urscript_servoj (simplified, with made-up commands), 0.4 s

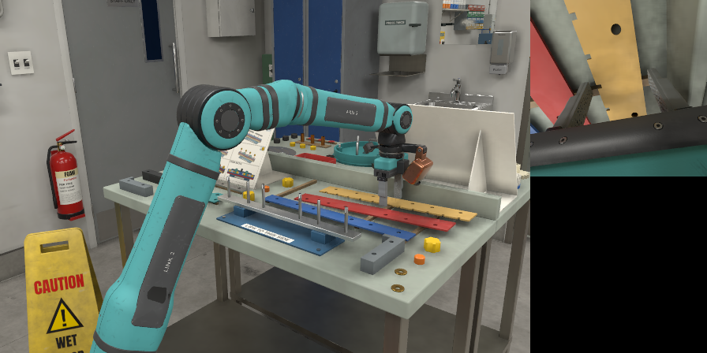R joints 27 22 80 -2 78 79, 788 -373 23, -2 -4 -100, 97 -26 -1, 74. Base. Camera -461 -635 477, 85 44 -30, 46 -89 -3
servoj([0.4630, 0.3887, 1.3947, -0.0406, 1.3528, 1.3782])
rq_move(83)
set_base([0.000, 0.000, 0.0000])

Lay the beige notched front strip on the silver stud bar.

servoj([0.4612, 0.3881, 1.3993, -0.0491, 1.3473, 1.3824])
rq_move(176)
